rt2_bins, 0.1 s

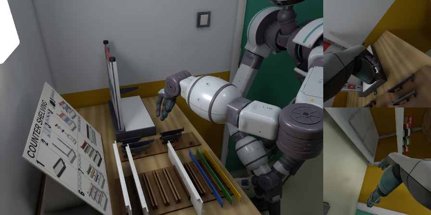R 235 -2 364, -10 -67 -73, 98 -18 3, 119, tips 21 -14 152, 30 130 154, 6 130 154. L 694 51 958, 28 -5 -96, -9 99 -8, 9, tips 21 -43 153, 34 -72 154, 9 -73 155. Base. Camera 838 1021 1534, -13 -87 -48, -99 16 -3

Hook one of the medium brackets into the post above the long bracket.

0 128 128 128 128 128 128 0 128 128 128 128 128 128 128 128 128 122 138 124 128 128 128 235 128 128 128 128 128 128 128 128 128 128 128 128
